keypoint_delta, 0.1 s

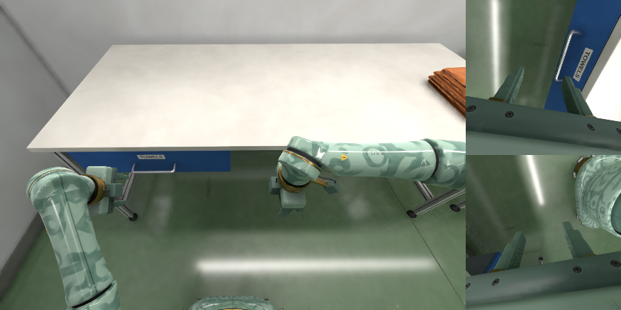R 134 507 231, 0 100 3, -1 3 -100, 60. L -319 507 268, 0 88 48, 1 -48 88, 60. Base. Head 0 52. Camera 1321, 0 79 62, 100 0 0

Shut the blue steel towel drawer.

done
